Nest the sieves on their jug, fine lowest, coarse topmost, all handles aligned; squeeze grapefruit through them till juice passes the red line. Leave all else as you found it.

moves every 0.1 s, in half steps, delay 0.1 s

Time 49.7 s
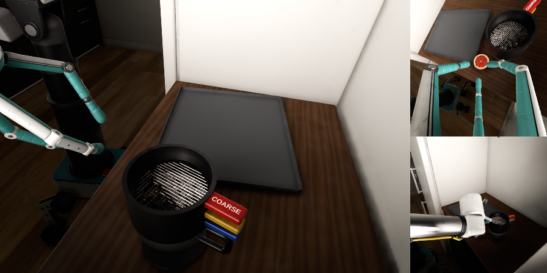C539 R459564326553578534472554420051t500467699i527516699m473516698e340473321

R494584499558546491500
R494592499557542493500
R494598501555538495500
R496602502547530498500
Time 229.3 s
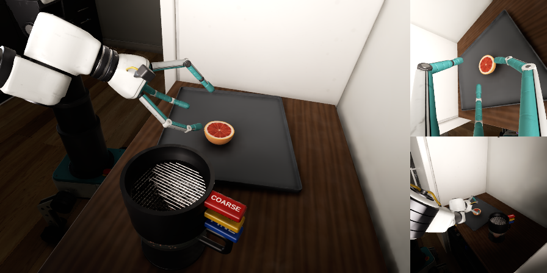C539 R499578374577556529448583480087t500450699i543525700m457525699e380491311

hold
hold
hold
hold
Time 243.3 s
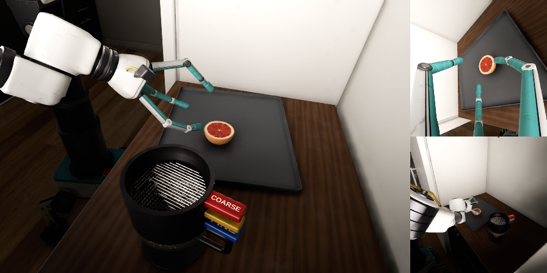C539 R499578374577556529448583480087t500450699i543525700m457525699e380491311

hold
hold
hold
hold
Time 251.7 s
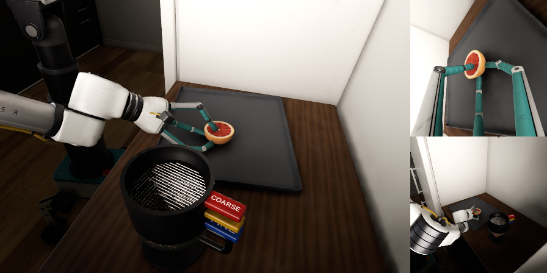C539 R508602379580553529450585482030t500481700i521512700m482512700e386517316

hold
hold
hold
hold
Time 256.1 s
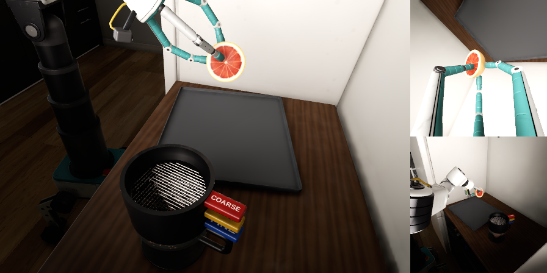C539 R507547374574564521474498597029t500482699i520512700m482512700e378485311

R482492435550550520500
R480492433550550520500
R480492433548552520500
R480492431548552520500e457468507
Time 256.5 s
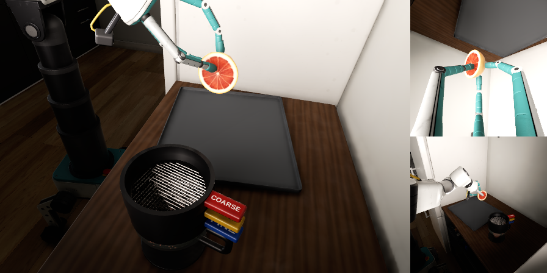C539 R505546365572566520499472596029t500482699i520512700m482512700e372479311

R478492431548554520500
R478492429548554518500
R477492425548554518500
R477492425548554518500
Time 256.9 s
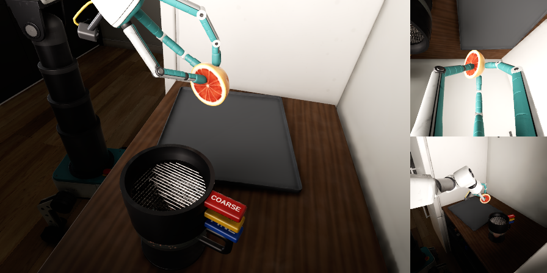C539 R501546352570569517533447579029t500482699i520512700m482511700e366474312

R478492419546554518500
R476492417546554516500
R475492408546556516500
R472490402544554515500
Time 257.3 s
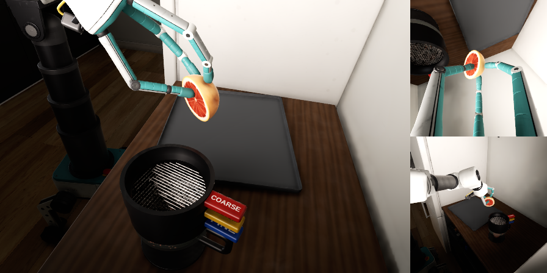C539 R498545339568571515557435549029t500482699i520512700m482511700e361469314

R469492391535544512500e475488509
R467496387523530509500
R470514402
R475530422506508503500
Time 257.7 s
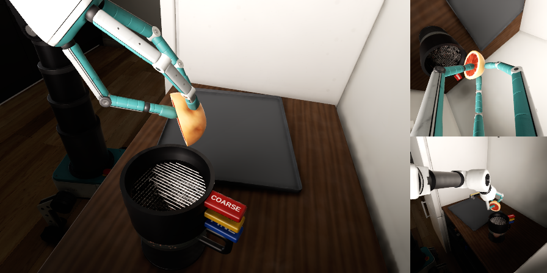C539 R494545322567573513571432519029t500482699i520512700m482511700e356466316

R483540454
R493540477
R497528492
R498514500
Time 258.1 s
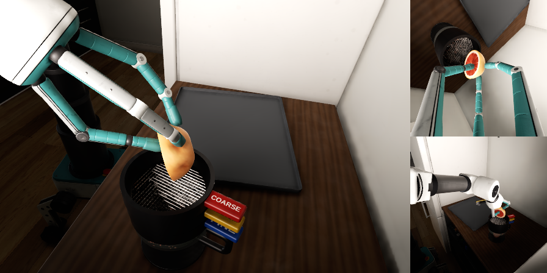C539 R491549312566573513572432514029t500482699i520512700m482511700e356467316

hold
hold
hold
hold
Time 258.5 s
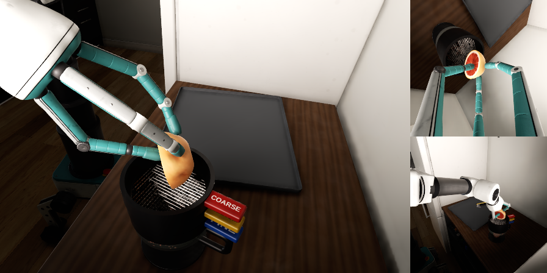C539 R491552311566574513572432514029t500482699i520512700m482511700e356467316

hold
hold
R498498502
hold
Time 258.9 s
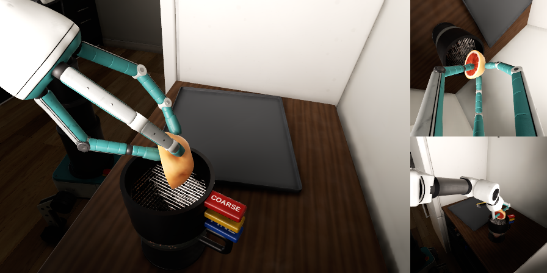C539 R491552311566574513572432514029t500482699i520512700m482511700e356467316

hold
R498496504
hold
hold
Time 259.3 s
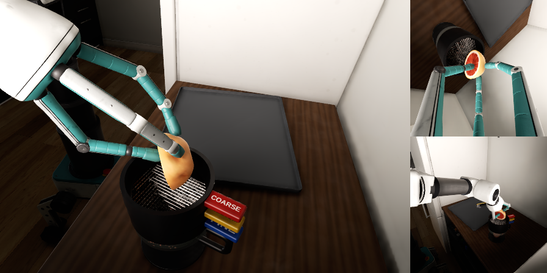C539 R490553311566574513572432514029t500482699i520512700m482511700e356467316

hold
hold
hold
hold
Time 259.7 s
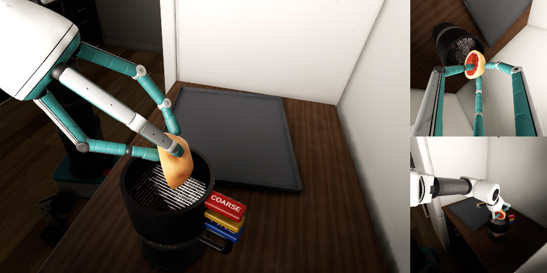C539 R490553311566574513572432514029t500482699i520512700m482511700e356467316

hold
hold
hold
hold
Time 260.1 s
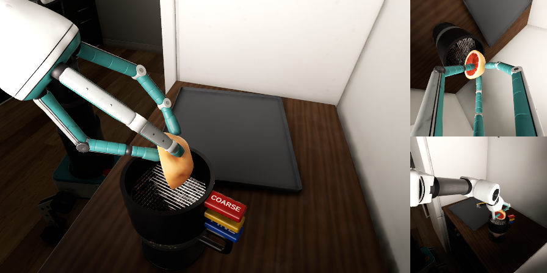C539 R490553311566574513572432514029t500482699i520512700m482511700e356467316

hold
hold
hold
hold
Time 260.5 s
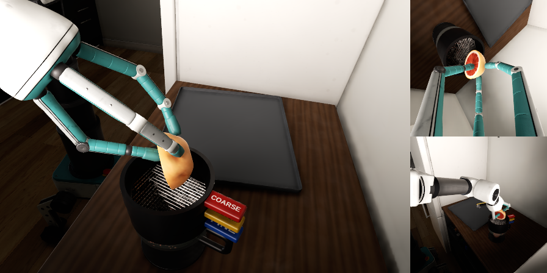C539 R490553311566574513572432514029t500482699i520512700m482511700e356467316

hold
hold
hold
hold
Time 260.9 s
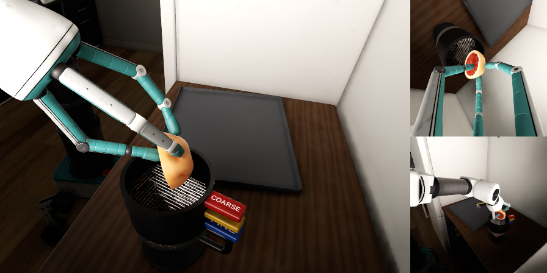C539 R490553311566574513572432514029t500482699i520512700m482511700e356467316

hold
hold
hold
hold
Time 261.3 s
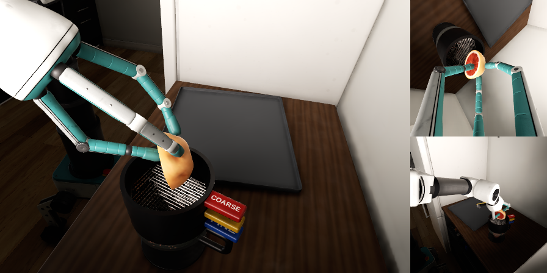C539 R490553311566574513572432514029t500482699i520512700m482511700e356467316

hold
hold
hold
hold
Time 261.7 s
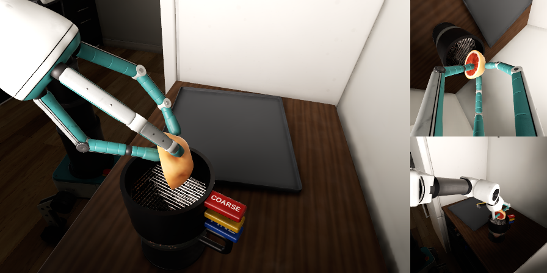C539 R490553311566574513572432514029t500482699i520512700m482511700e356467316

hold
hold
hold
hold
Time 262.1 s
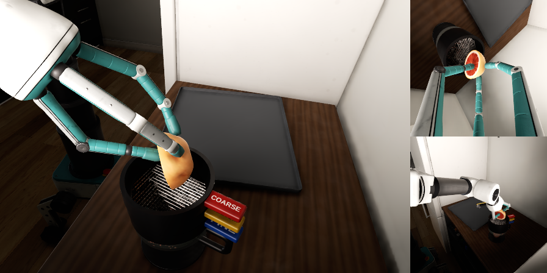C539 R490553311566574513572432514029t500482699i520512700m482511700e356467316

hold
hold
hold
hold
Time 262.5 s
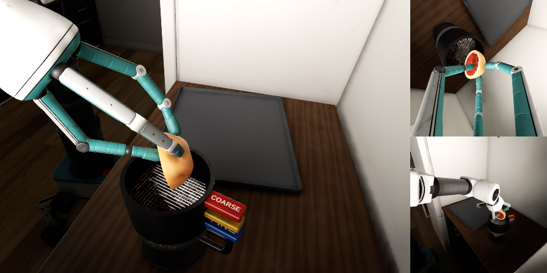C539 R490553311566574513572432514029t500482699i520512700m482511700e356467316

hold
hold
hold
hold
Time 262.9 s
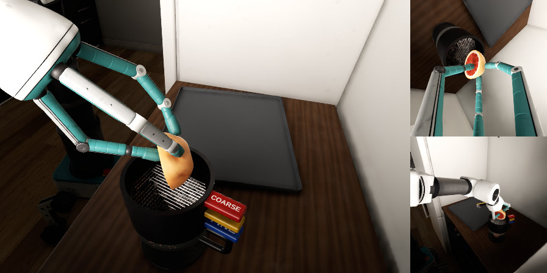C539 R490553311566574513572432514029t500482699i520512700m482511700e356467316

hold
hold
hold
hold
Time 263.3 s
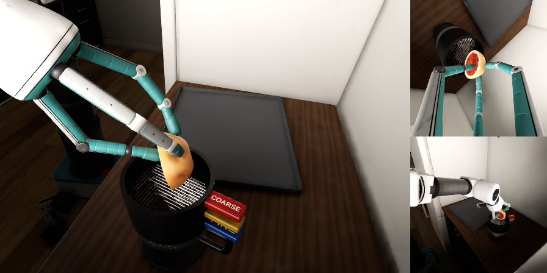C539 R490553311566574513572432514029t500482699i520512700m482511700e356467316

hold
hold
R499504506
R499510506500500502500t500517494i480488492m521487492
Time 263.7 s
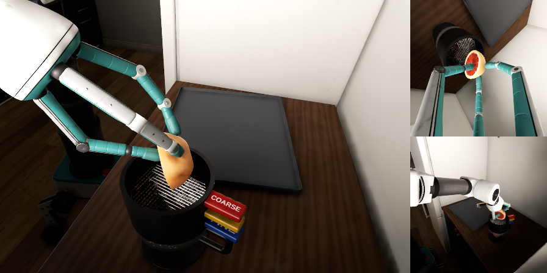C539 R490553311566574513572432514029t500482699i520512700m482511700e356467316

R501518506t500518494i479487492m522486492
R501520506500500504500m522486491
R499520506i479487492
R499516506
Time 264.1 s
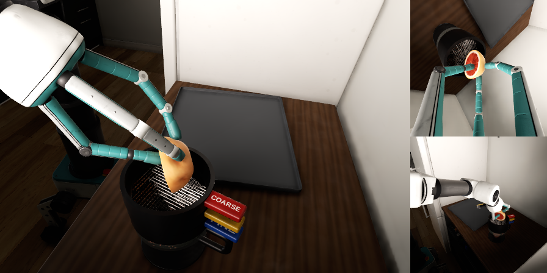C539 R491555311566574513573433515028t500482699i519511700m483511700e357468315

R498508504
hold
hold
hold
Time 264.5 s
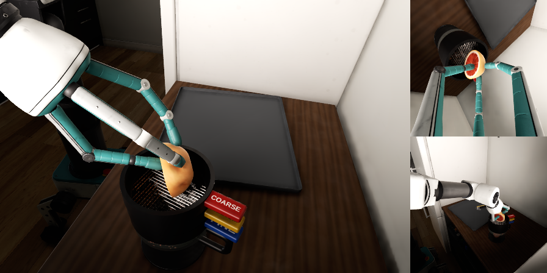C539 R491558311565575513574434514028t500482699i519511700m483511700e358468315

hold
hold
hold
hold
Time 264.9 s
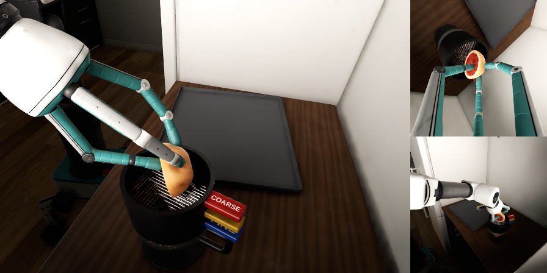C539 R491558311565575513574434514028t500482699i519511700m483511699e358468315

R498502504t500522492i473484489m527483488
R498506504t500535484i457475477m543474476
R498512504t500544478i447469467m554468466
R496514503t500543478i447469466m553467465
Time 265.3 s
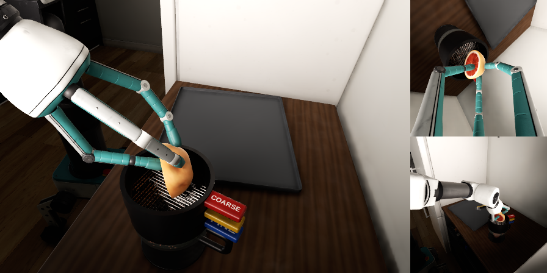C539 R491558311565575513573434515025t500484698i518511699m484511699e359468315

R496516503t500541480i448469467
R494516503
R494520503
R494522503
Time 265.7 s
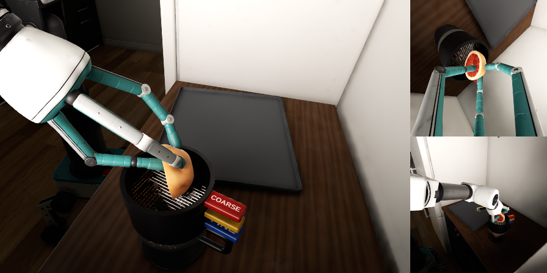C539 R491559311566574513573433514022t500488696i516512698m485513699e359469315

R494526503
R494528503
R492532503
R492534501t500536482
